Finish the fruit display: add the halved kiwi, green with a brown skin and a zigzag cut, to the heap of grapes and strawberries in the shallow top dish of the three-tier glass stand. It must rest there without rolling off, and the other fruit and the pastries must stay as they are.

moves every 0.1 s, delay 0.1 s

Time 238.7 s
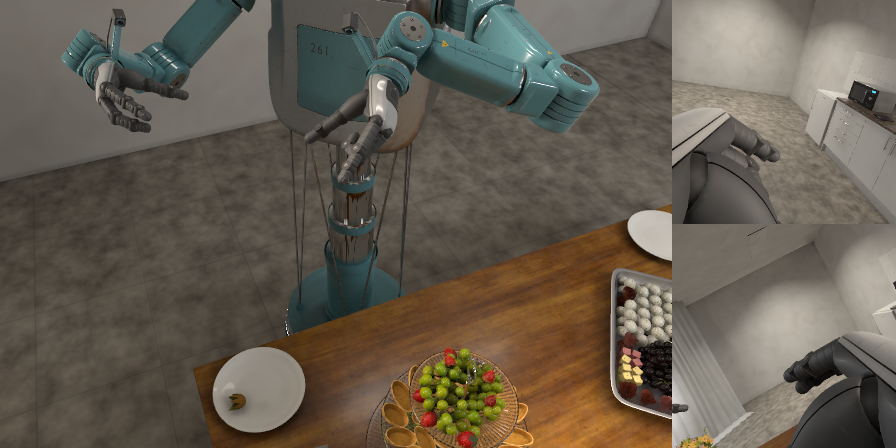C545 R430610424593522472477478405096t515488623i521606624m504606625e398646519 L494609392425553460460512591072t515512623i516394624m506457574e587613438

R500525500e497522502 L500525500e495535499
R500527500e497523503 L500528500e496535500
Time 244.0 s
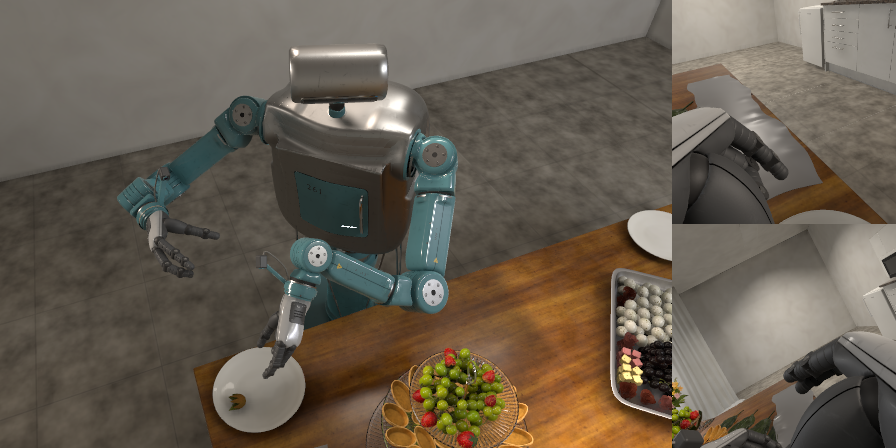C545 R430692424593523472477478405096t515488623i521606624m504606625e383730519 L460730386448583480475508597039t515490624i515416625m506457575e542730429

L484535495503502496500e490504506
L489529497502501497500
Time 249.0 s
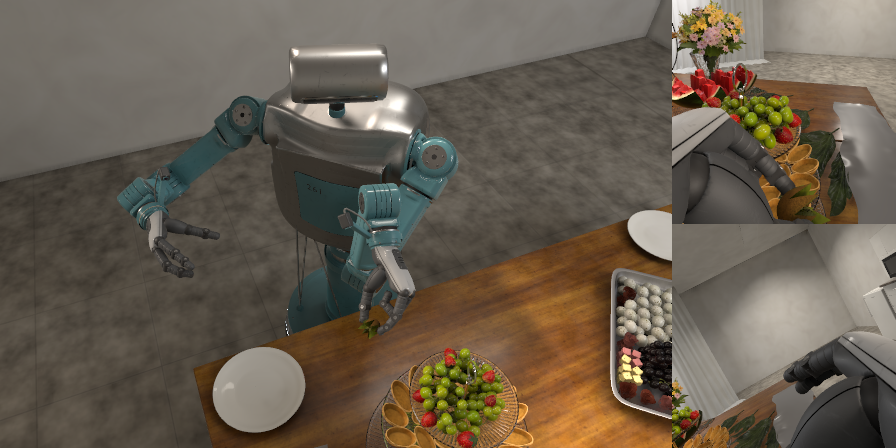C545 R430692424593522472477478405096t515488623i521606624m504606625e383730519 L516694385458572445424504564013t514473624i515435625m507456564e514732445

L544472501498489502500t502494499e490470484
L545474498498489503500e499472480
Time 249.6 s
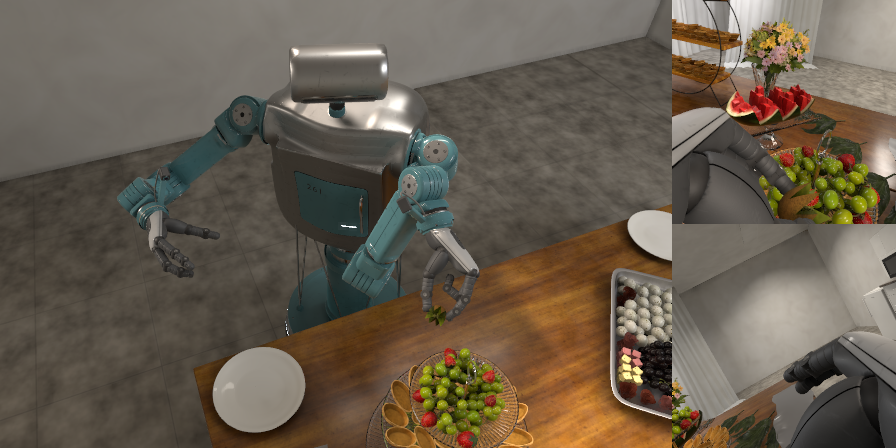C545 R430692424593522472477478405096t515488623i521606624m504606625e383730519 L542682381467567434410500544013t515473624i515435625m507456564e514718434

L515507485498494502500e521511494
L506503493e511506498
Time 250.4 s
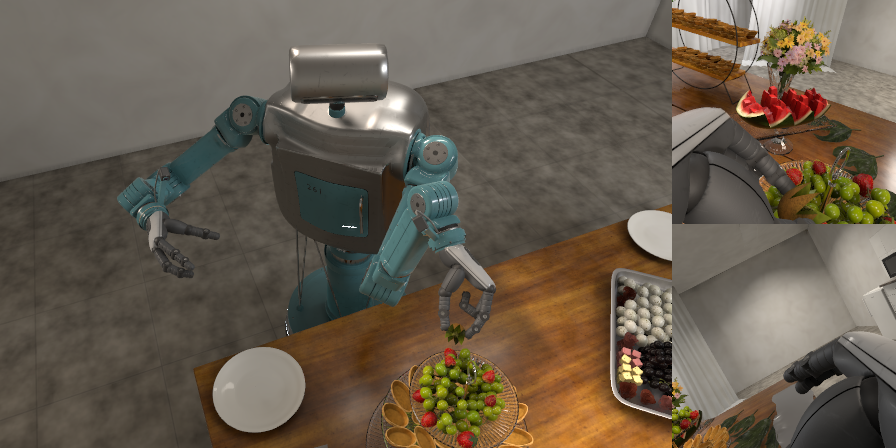C545 R430692424593523472477478405096t515488623i521606624m504606625e383730519 L548685375470564430407498537013t515473624i515435625m507456564e523723431

L502504498498490503500e511509500
L502505497498488505500e513508500
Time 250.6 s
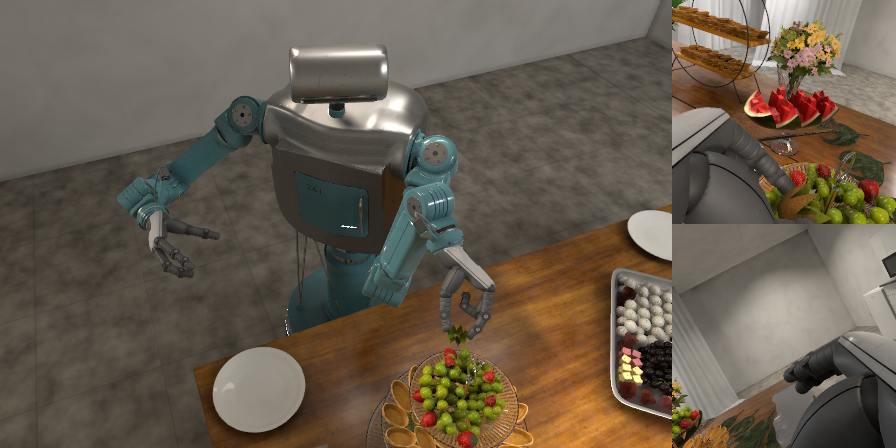C545 R430692424593522472477478405096t515488623i521606624m504606625e383730519 L549685374474563427405497531013t515473624i515435625m507456564e524724431

L503505496498487505500t499494499e513507499
L503506494498488504500e510507500
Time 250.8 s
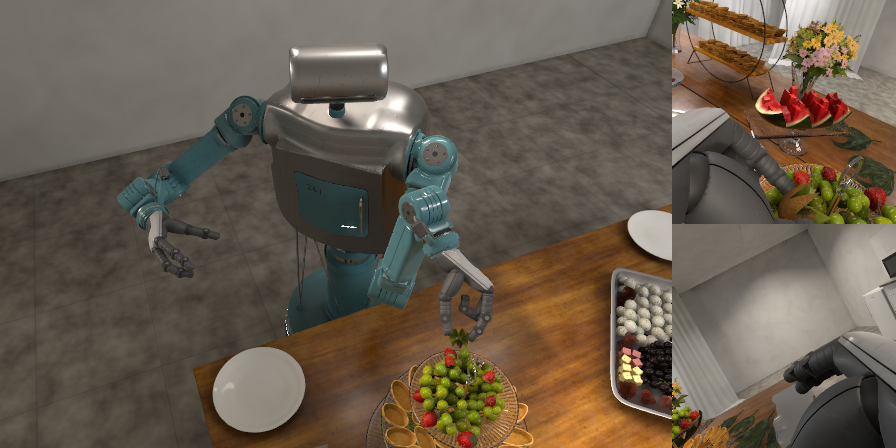C545 R430692424593523472477478405096t515488623i521606624m504606625e383730519 L549686374479561424403493522013t515473624i515435625m507456564e527726431

L502508490498490504500e506506501
L503508487499493503500e502504502
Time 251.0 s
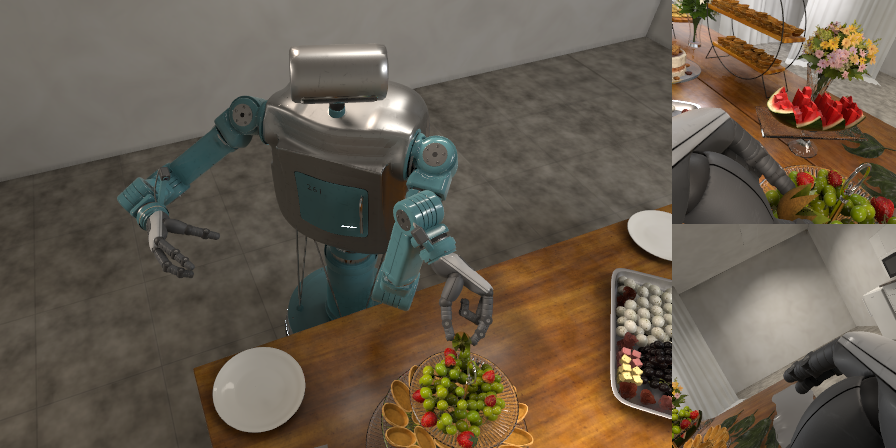C545 R430692424593522472477478405096t515488623i521606624m504606625e383730519 L550688372484559421401491514013t514474624i515435625m507456564e529728431

L503507487
L502506489
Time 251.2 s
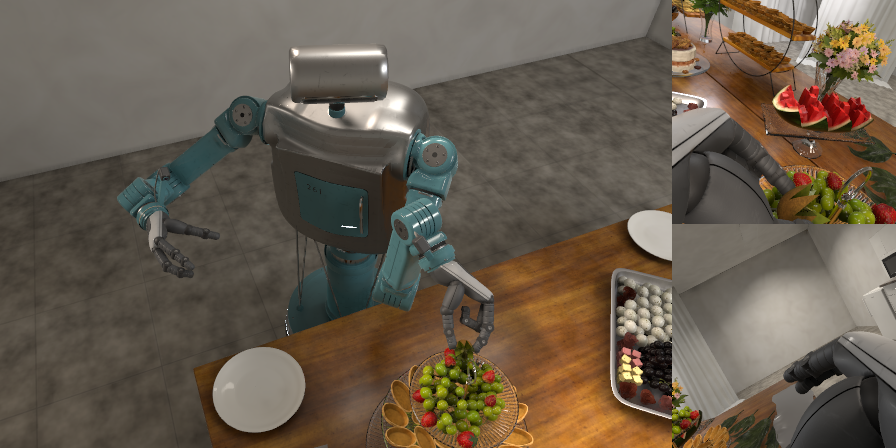C545 R430692424593523472477478405096t515488623i521606624m504606625e383730519 L551689369486558420401489509013t514473624i515435625m507456564e530728431

L501504491
L501503494
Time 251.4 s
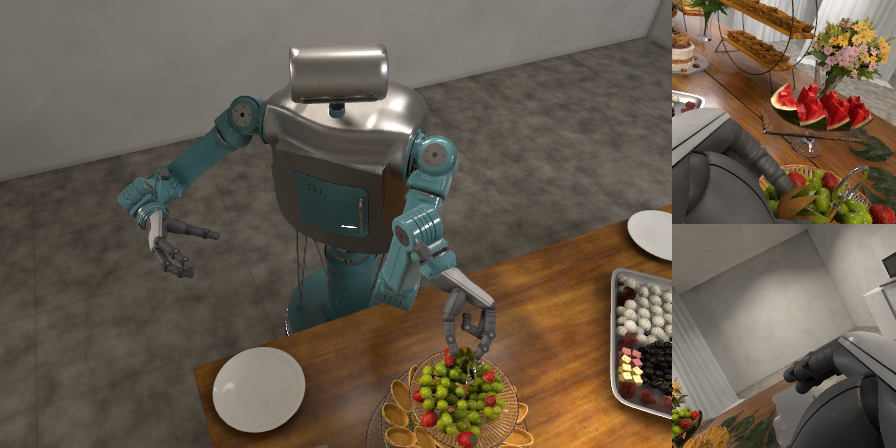C545 R430692424593523472477478405096t515488623i521606624m504606625e383730519 L551691367486559420401489509013t514473624i515435625m507456564e530729432

L500501497499500500500
Lt501493499
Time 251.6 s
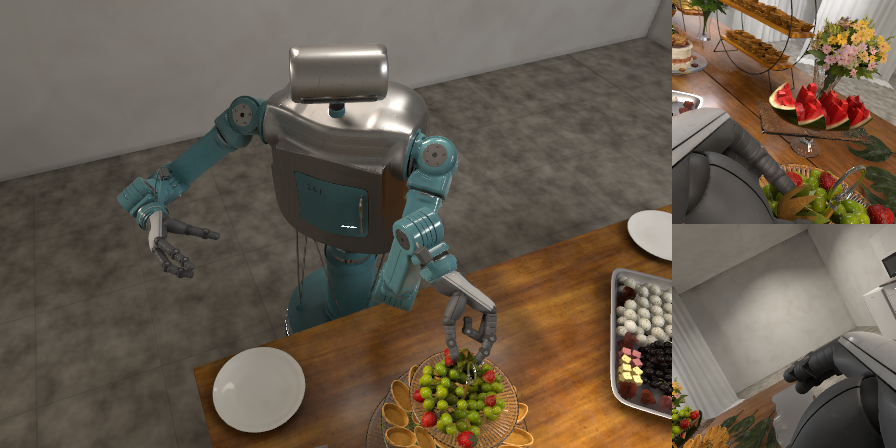C545 R430692424593523472477478405096t515488623i521606624m504606625e383730519 L551691366486558420401489509013t514473624i515435625m507456564e530729432

hold
L500500500
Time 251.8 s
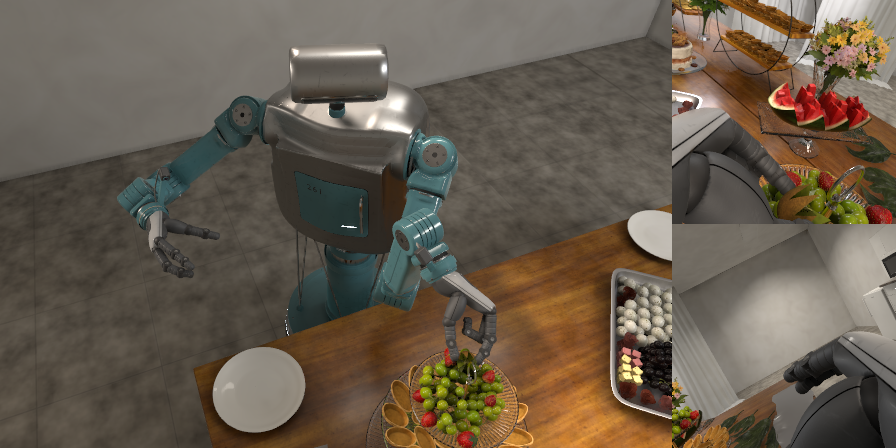C545 R430692424593523472477478405096t515488623i521606624m504606625e383730519 L551691366486558420401489509013t514473624i515435625m507456564e530729432

Lt501496499i501503499
Lt500499500i500501500
Lt500501500i500499500
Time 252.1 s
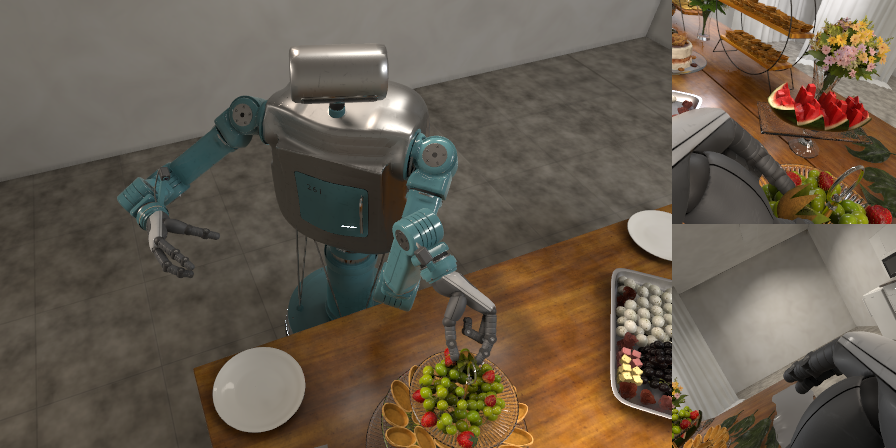C545 R430692424593523472477478405096t515488623i521606624m504606625e383730519 L551691366486558420401489510013t514473624i515434625m507456564e530729432

Lt500502500i500499500
Lt500502500i500498500
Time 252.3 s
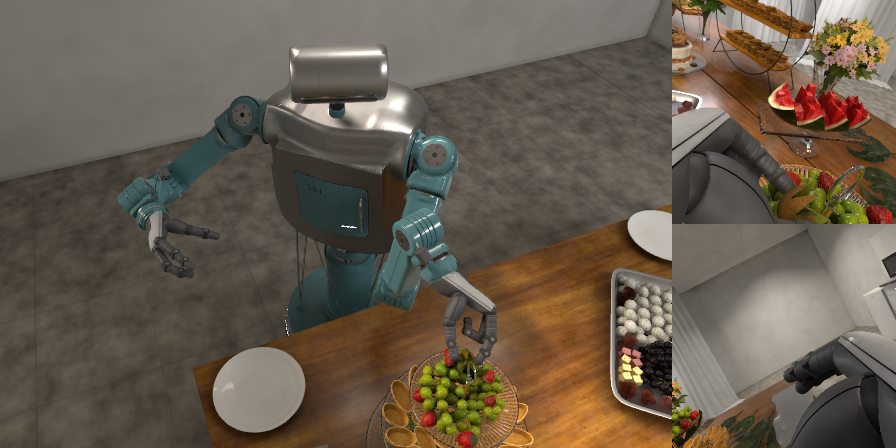C545 R430692424593523472477478405096t515488623i521606624m504606625e383730519 L551691366486558420401489510015t514474625i515433625m507456564e530729432

Lt500503500i500498500
Lt500505500i500495500m500501503
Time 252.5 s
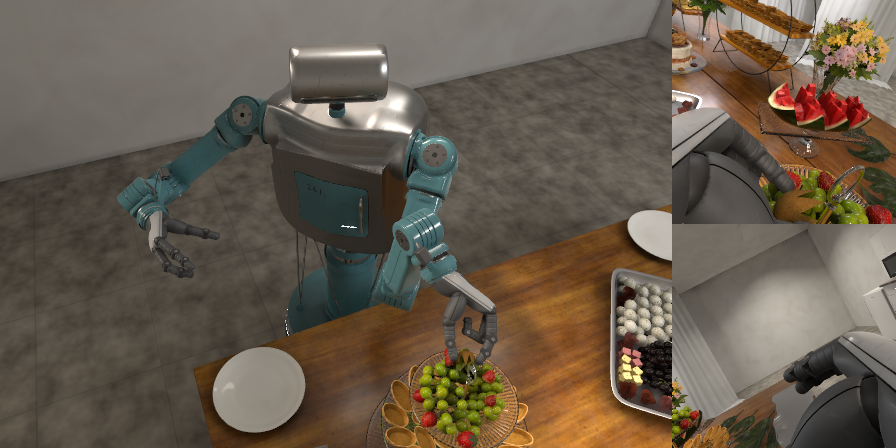C545 R430692424593523472477478405096t515488623i521606624m504606625e383730519 L551691366486558420401489509017t514476625i515432625m507456564e530729432

Lt501504500i500495500m500500506
Lm500500506
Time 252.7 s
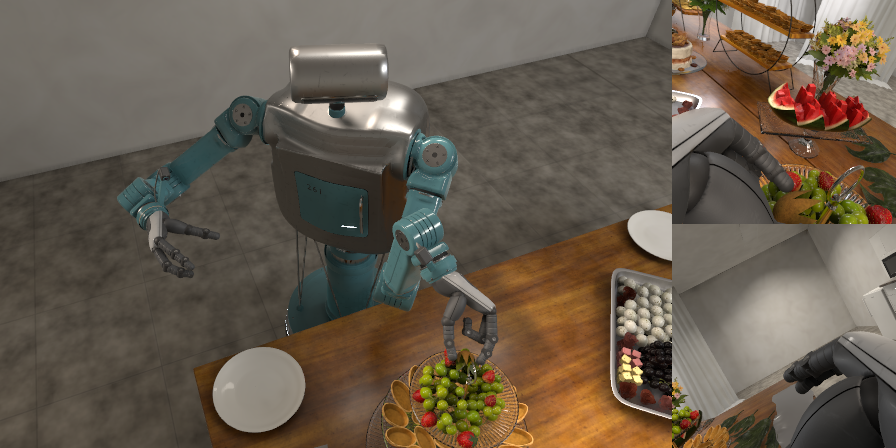C545 R430692424593523472477478405096t515488623i521606624m504606625e383730519 L551691366486558420401489509021t514479625i515429625m507456566e530729432

Lm500500506
L500498501
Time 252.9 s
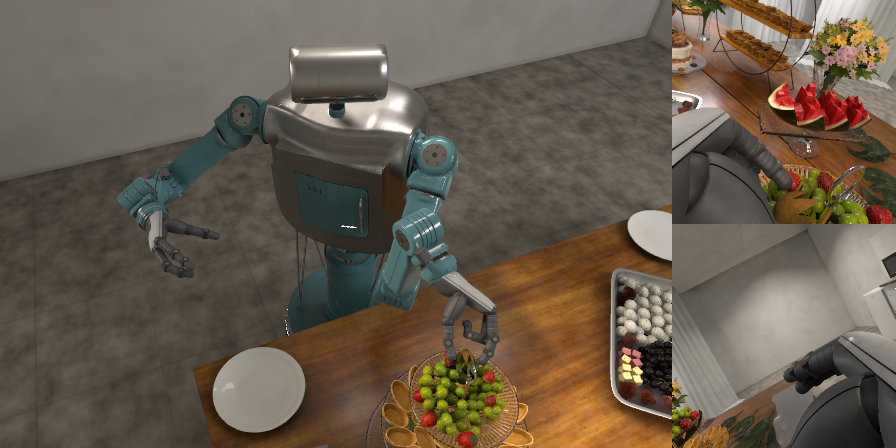C545 R430692424593523472477478405096t515488623i521606624m504606625e383730519 L551691366486558420401489509023t515480625i515427625m507456570e530729432

L501493505m500500503
L501487510501500500500t500504500i500496500
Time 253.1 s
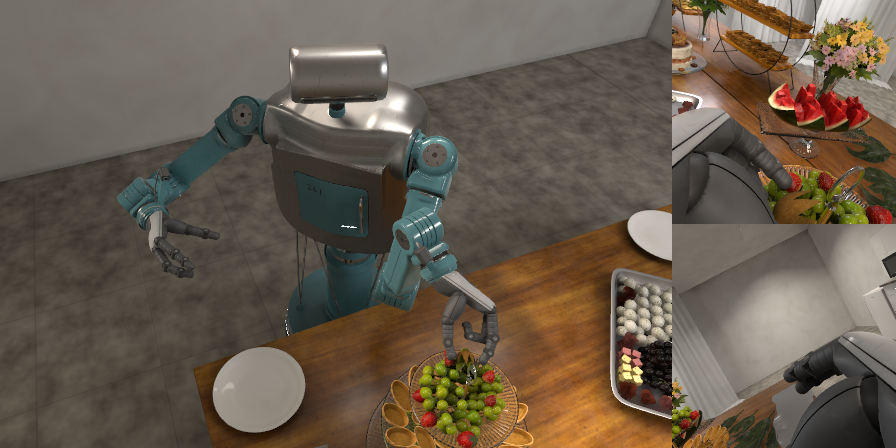C545 R430692424593523472477478405096t515488623i521606624m504606625e383730519 L551691366486558420401489510023t515480625i515427625m507456573e530729432

L502482515502501499500t500510500i500490500
L503482519504502498500t500511500i500489500e492483492
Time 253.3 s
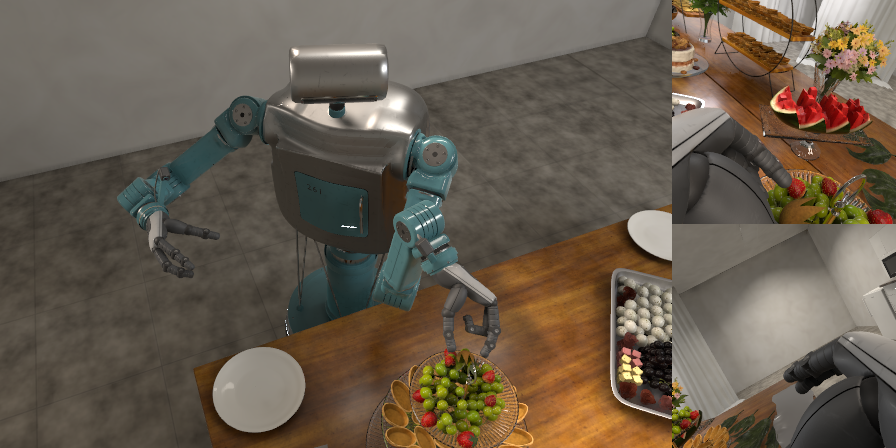C545 R430692424593523472477478405096t515488623i521606624m504606625e383730519 L551687369486559420401489510027t515482625i515424625m507456574e530727431

L505486523508504496500e478480497
L505491524511506495500e470477501
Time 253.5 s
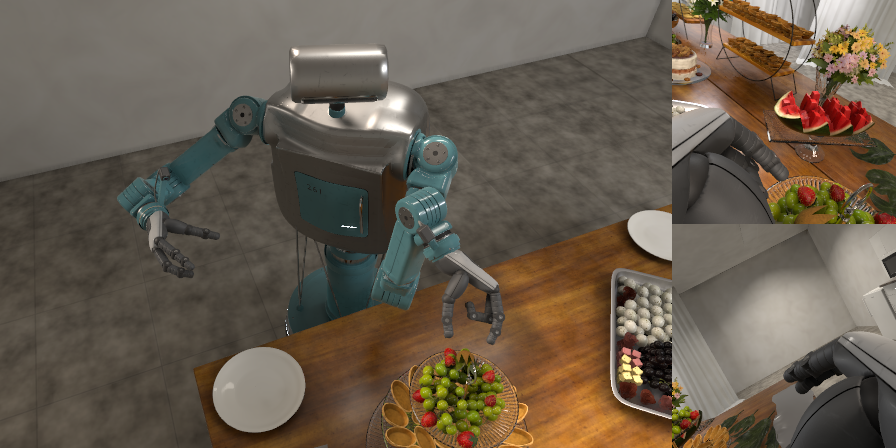C545 R430692424593523472477478405096t515488623i521606624m504606625e383730519 L552684373485562423401491511038t515489625i515417625m507456574e529724429

L504494523511507495500e471477503
L504496521510507496500e477479503
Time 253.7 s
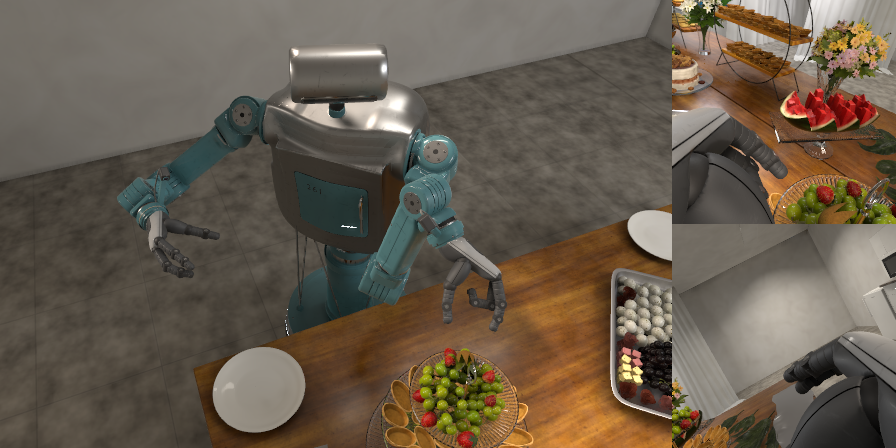C545 R430692424593522472477478405096t515488623i521606624m504606625e383730519 L553682378484568429401493515041t515491625i515415625m507456574e522719429

L503497517509505496500e483482502
L502497512506503497500e489487501
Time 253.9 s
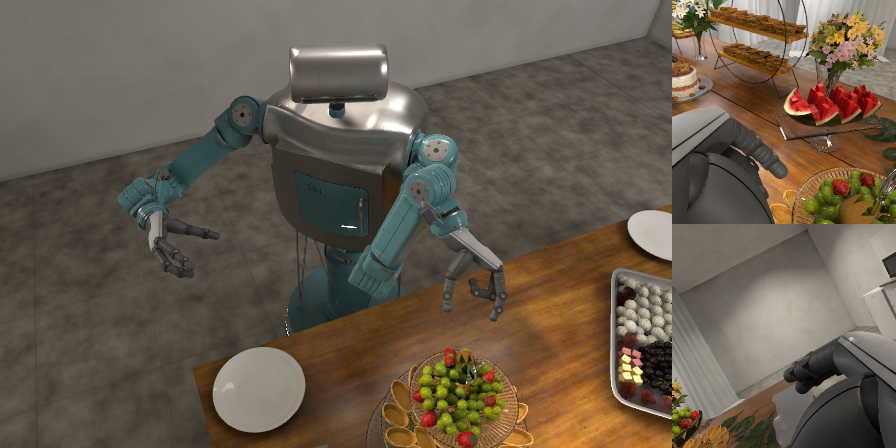C545 R430692424593523472477478405096t515488623i521606624m504606625e383730519 L554682383482573434402494520041t515491625i515415625m507456574e517714430

L501499505503502499500e494493500
hold
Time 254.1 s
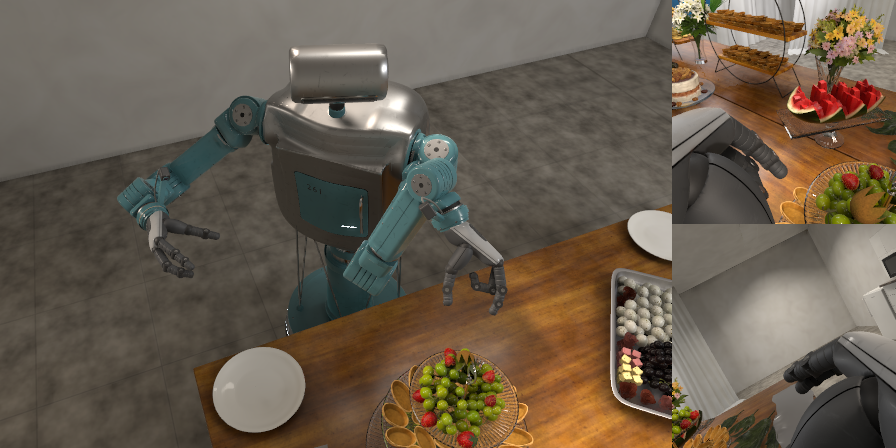C545 R430692424593522472477478405096t515488623i521606624m504606625e383730519 L554681385483576437402495522041t515491625i515415625m507456574e515711430

L500500500
hold
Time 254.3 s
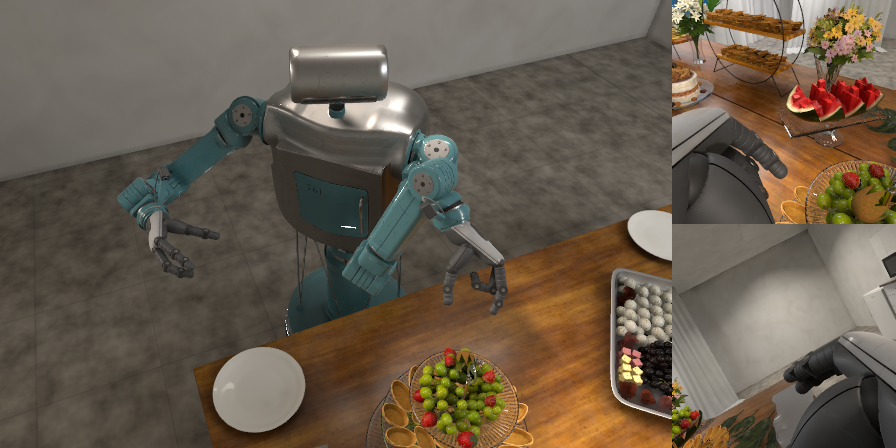C545 R430692424593522472477478405096t515488623i521606624m504606625e383730519 L555681385482576438403495522041t515491625i515415625m507456574e514711430

hold
hold
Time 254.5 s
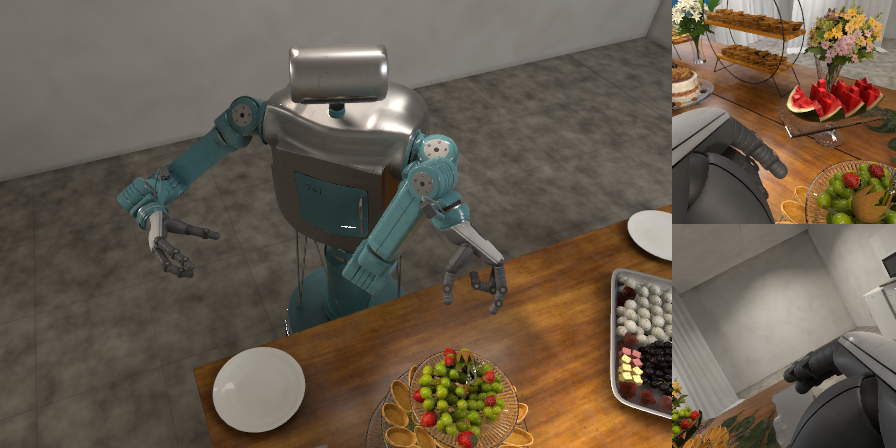C545 R430692424593523472477478405096t515488623i521606624m504606625e383730519 L554681385482576438403495522041t515491625i515415625m507456574e514711430

hold
hold
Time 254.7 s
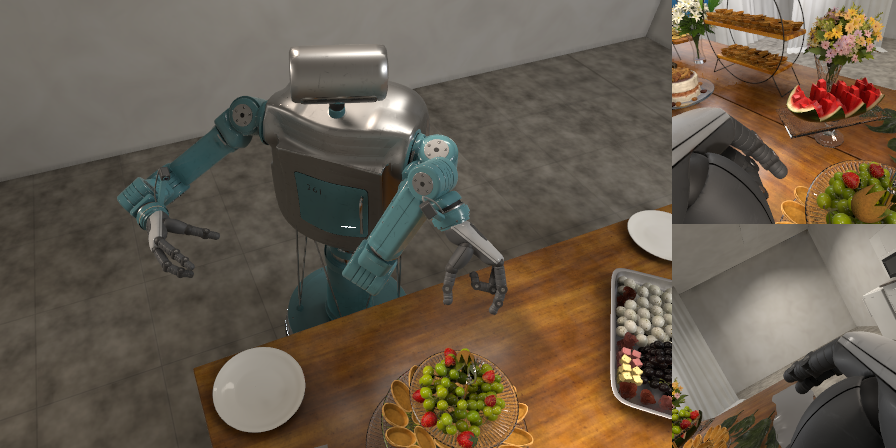C545 R430692424593523472477478405096t515488623i521606624m504606625e383730519 L554681385482576438403495522041t515491625i515415625m507456574e514711430

hold
hold
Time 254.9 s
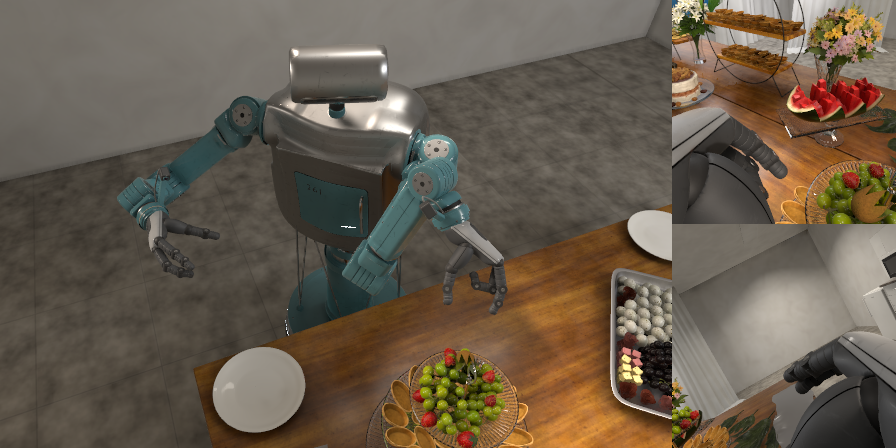C545 R430692424593523472477478405096t515488623i521606624m504606625e383730519 L554681385482576438403495522041t515491625i515415625m507456574e514711430

done
